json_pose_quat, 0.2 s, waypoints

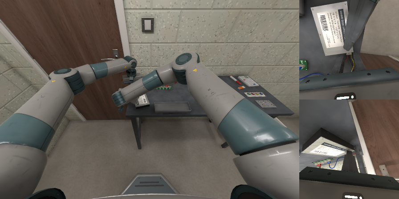R 692 108 44, 78 -14 -61, 39 87 29, 0. L 736 116 14, 0 0 -100, -27 96 0, 32. Camera 132 -1 569, 69 -1 -72, -1 -100 0
{"right": {"position": [0.692, 0.108, 0.044], "rotation": [0.439, 0.247, 0.863, 0.045], "gripper": 0.000}, "left": {"position": [0.736, 0.116, 0.014], "rotation": [0.003, -0.136, 0.991, 0.002], "gripper": 0.032}}

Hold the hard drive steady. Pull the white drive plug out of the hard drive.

{"right": {"position": [0.690, 0.107, 0.026], "rotation": [0.421, 0.251, 0.871, 0.042]}, "left": {"position": [0.737, 0.116, 0.013], "rotation": [-0.001, -0.136, 0.991, 0.002]}}
